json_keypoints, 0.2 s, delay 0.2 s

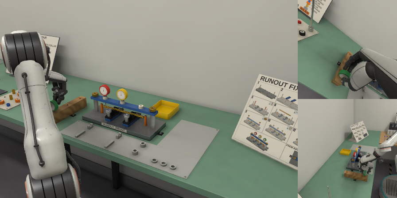R 509 489 84, 0 0 -100, 100 1 0, 29, tips 21 42 177, 34 91 178, 9 92 178, -14 57 94, -31 56 84. Base. Camera -307 -487 651, 79 45 -42, 49 -87 0
{"arm": {"points": [509.3, 488.8, 204.2, 484.7, 489.1, 84.3, 533.4, 489.3, 84.2], "thumb": [21.0, 41.5, 176.8], "index": [34.0, 91.1, 178.1], "middle": [8.8, 91.8, 177.8], "ring": [-13.9, 57.2, 93.9], "little": [-30.6, 55.5, 84.2]}, "base": [0.0, 0.0, 0.000]}

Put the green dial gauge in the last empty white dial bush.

{"arm": {"points": [508.9, 489.0, 200.3, 485.2, 489.5, 80.3, 532.5, 489.7, 80.3], "thumb": [21.0, 42.9, 176.8], "index": [33.9, 89.7, 178.0], "middle": [8.8, 90.3, 177.8], "ring": [-13.9, 57.3, 94.1], "little": [-30.0, 54.7, 83.8]}, "base": [0.2, 0.1, 0.000]}
